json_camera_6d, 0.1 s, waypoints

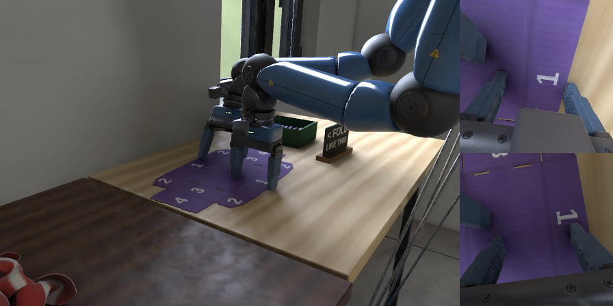R -23 13 956, -29 94 -18, -87 -18 45, 88. L 52 53 865, -4 94 34, 82 23 -53, 81. Base. Camera 1061, 3 -95 -32
{"right": {"position": [-0.023, 0.013, 0.956], "rotation": [-0.394, -0.284, -0.874, -0.874, -0.180, 0.452], "gripper": 0.088}, "left": {"position": [0.052, 0.053, 0.865], "rotation": [0.577, -0.253, 0.777, 0.816, 0.229, -0.531], "gripper": 0.081}, "base": [0.000, 0.000, 0.000]}

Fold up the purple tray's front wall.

{"right": {"position": [-0.022, 0.024, 0.961], "rotation": [-0.397, -0.268, -0.878, -0.874, -0.182, 0.451], "gripper": 0.088}, "left": {"position": [0.046, 0.054, 0.866], "rotation": [0.543, -0.173, 0.821, 0.833, 0.235, -0.502], "gripper": 0.080}, "base": [0.000, 0.000, 0.000]}
